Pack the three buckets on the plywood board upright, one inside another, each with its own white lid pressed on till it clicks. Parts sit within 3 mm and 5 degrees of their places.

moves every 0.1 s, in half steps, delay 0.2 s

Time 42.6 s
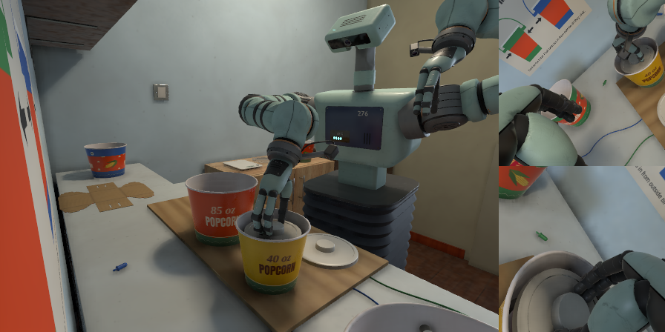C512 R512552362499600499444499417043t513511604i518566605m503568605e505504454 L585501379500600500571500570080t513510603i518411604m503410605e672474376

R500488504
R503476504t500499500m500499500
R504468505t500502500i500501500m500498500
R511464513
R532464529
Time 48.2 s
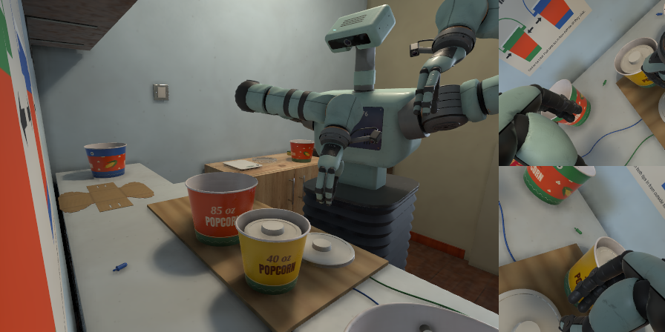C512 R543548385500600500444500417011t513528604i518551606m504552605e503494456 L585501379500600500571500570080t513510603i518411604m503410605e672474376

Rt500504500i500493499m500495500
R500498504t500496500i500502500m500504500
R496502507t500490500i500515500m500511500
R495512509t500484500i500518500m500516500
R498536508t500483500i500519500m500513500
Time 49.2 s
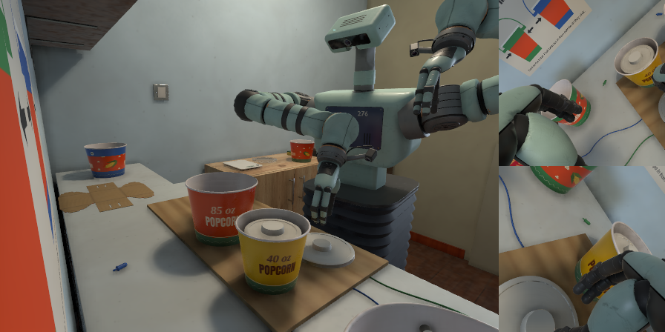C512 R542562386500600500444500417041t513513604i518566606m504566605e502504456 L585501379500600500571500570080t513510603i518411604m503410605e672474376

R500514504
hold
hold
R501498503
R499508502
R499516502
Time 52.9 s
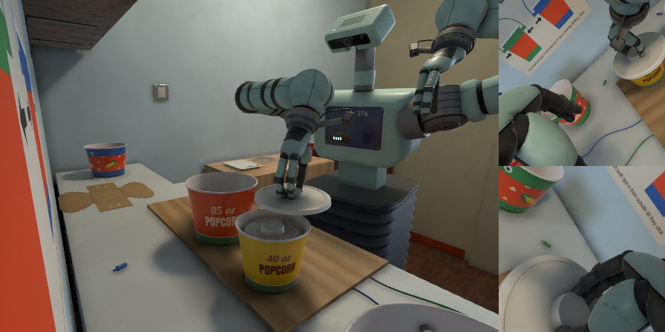C512 R518538366501600501444501417033t513516604i518561606m503563605e504496455 L585501379500600500571500570080t513510603i518411604m503410605e672474376

R482500490
hold
hold
hold
hold
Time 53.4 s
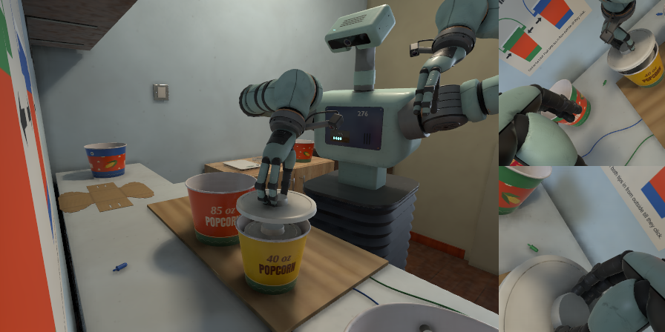C512 R514538362500600500444500417033t513516604i518561606m503563605e506497454 L585501379500600500571500570080t513510603i518411604m503410605e672474376

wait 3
R496512503
R494528503498500499500
R494532503
R496530503497500501500
R501526503
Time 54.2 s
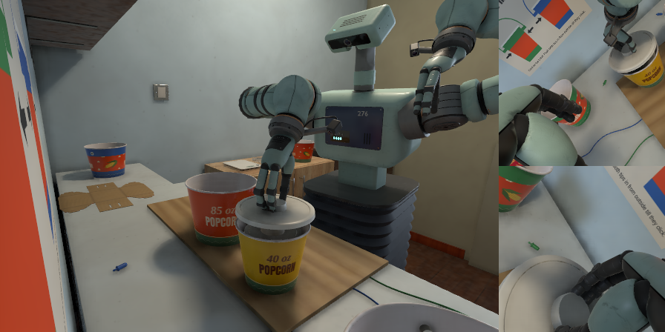C512 R513543362500600500444500417033t513516604i518561606m503563605e505500454 L585501379500600500571500570080t513510603i518411604m503410605e672474376

R502522505
R500518504
R501524503
R501524503
hold
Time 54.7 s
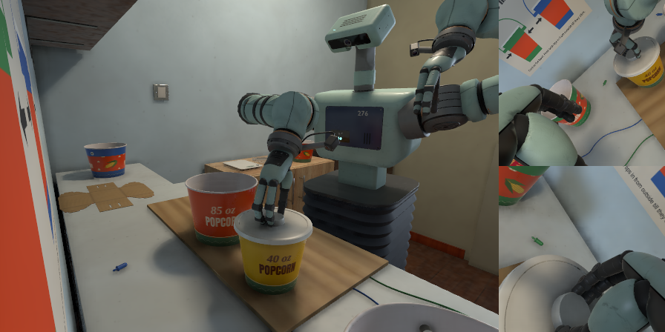C512 R513548362499600498444498417033t513517604i518562606m503563605e505503454 L585501380500600500571500570080t513510603i518411604m503410605e672473376

hold
R499510502
R499496502
R499478502
R503456504
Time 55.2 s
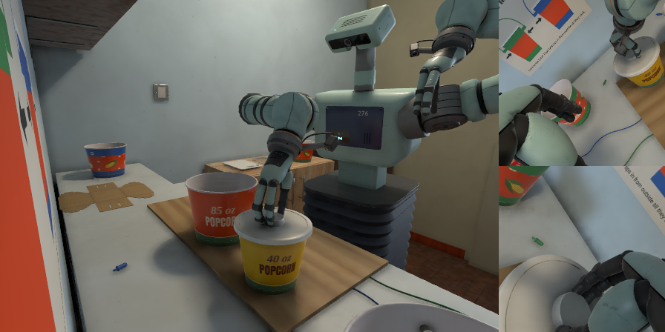C512 R512547362500600498444498417033t513516604i518561606m503563605e505503454 L585501379500600500571500570080t513510603i518411604m503410605e671474375

R503428506
R502410508e508450498
R500402509e509444500
R493400512
R485402524503500499500
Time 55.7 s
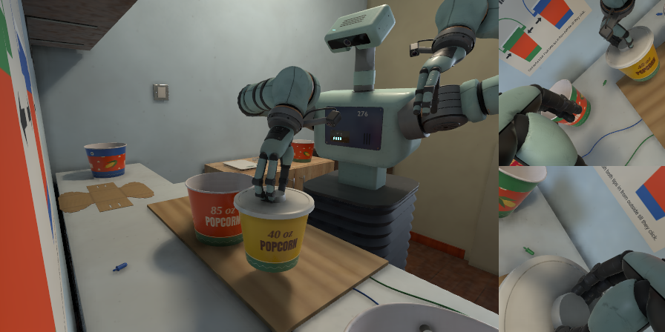C512 R513531362500600498444498417033t513516604i518561606m503563605e505492455 L585501379500600500571500570080t513510603i518411604m503410605e672474376

R476408539
R465426559
R458446575
R451470585
R448492590
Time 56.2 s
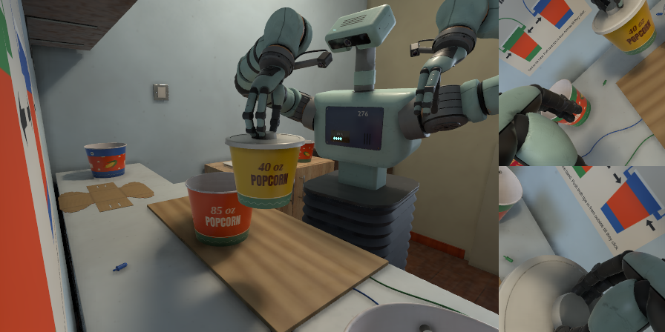C512 R506508372500600499444499417033t513516604i518561606m503563605e497481464 L585501379500600500571500570080t513510603i518411604m503410605e672474376

R448504590
R447510587503500499500
R453510581
R458508573
R467506555
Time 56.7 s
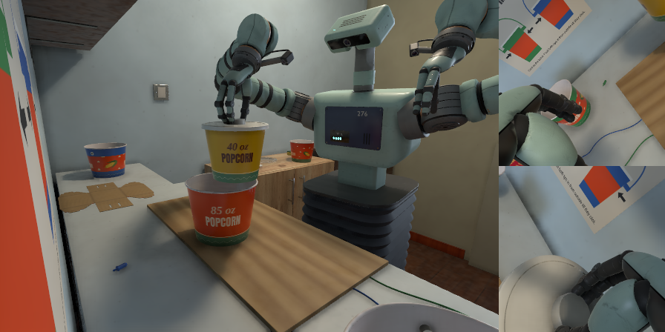C512 R492507396500600499444499417033t513516604i518561606m503563605e482483487 L585501379500600500571500570080t513510603i518411604m503410605e672474376

R479504539
R491502520
hold
hold
hold
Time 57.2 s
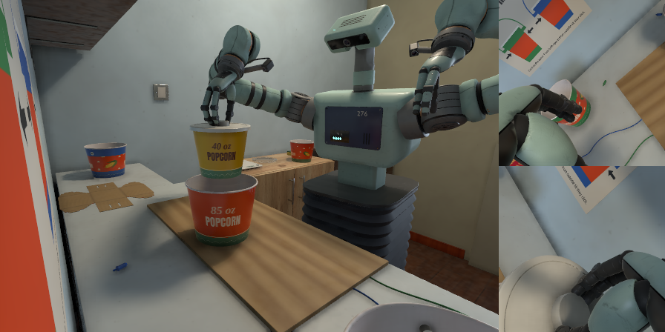C512 R486509406500600499444500417033t513516604i518561606m503563605e478484495 L585501379500600500571500570080t513510603i518411604m503410605e672474376

hold
R501510503
R501528503
R504550502
R504568502
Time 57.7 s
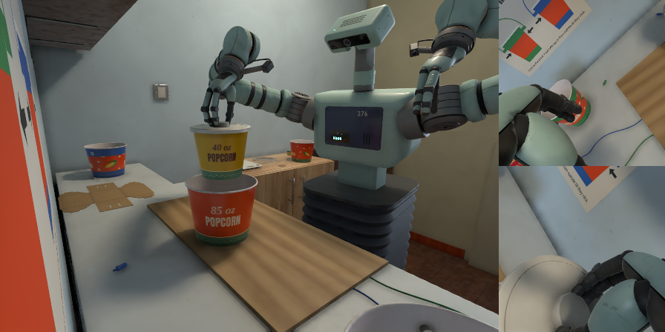C512 R486512406500600500444500417033t513516604i518561606m503563605e478485496 L585501379500600500571500570080t513510603i518411604m503410605e672474376

R501582503497500501500
R501588503
R501582503
R501574503
R503556504
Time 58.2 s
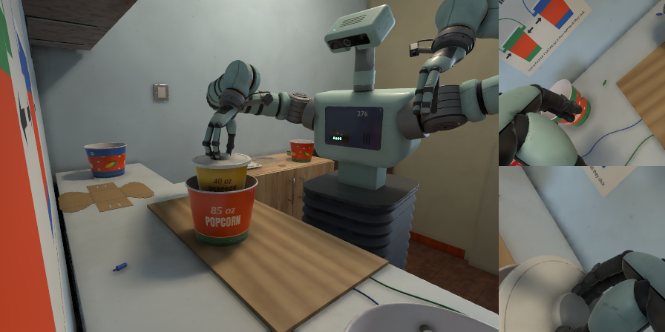C512 R486533406500600499444499417033t513516604i518561606m503563605e476498497 L585501379500600500571500570080t513510603i518411604m503410605e672474376

R503536504
R501520503
R501512503
hold
hold
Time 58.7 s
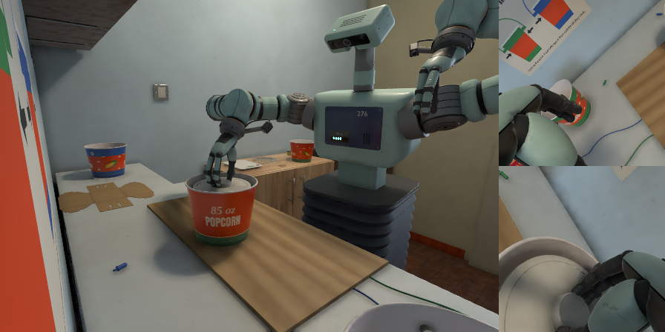C512 R486545406500600499444499417033t513516604i518561606m503563605e475504497 L585501379500600500571500570080t513510603i518411604m503410605e672474376

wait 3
Rt501507499i499496499m500498499
Rt499500500i500499500m500499500
Rt500499500i500501500m500501500
Rt500499500i500502500m500502500
Rt500499500i500503500m500503500
Rt500498500i500503500m500503500
Rt500497500i500503500m500503500
Ri500503500
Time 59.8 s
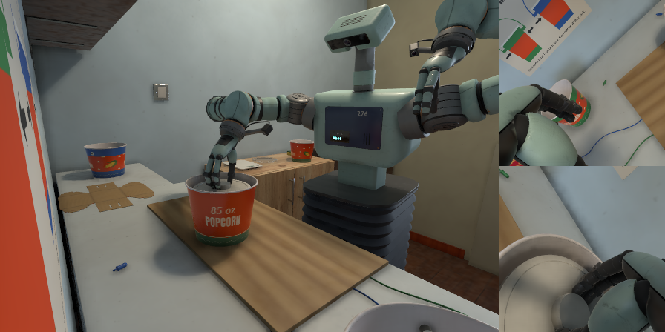C512 R486546406500600499444499417040t512513604i518565606m503566605e475504497 L585501379500600500571500570080t513510603i518411604m503410605e672474376

Rt500499500i500502500
Rt500501500
R501492503
R501484503
R501474503i500501500
R499468506t500499500
R499462522
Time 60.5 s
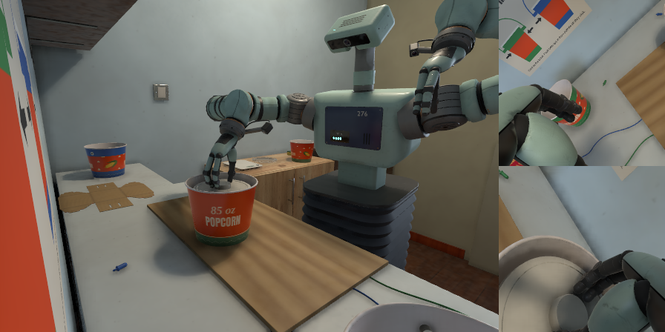C512 R486543406500600499444499417042t512513604i518567606m503567605e475502497 L585501379500600500571500570080t513510603i518411604m503410605e672474376

R496458548
R493468574
R491484591
R490498597
R491510598
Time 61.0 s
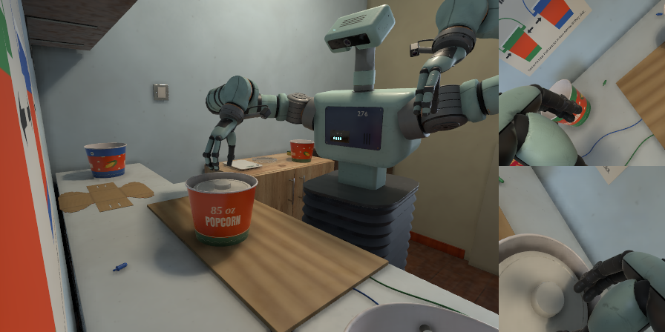C512 R484535421499600498444498417043t512512604i518568606m503567605e473497512 L585501379500600500571500570080t513510603i518411604m503410605e672474376

R491518598
R491526595
R491534591503500499500
R493544587
R494556577
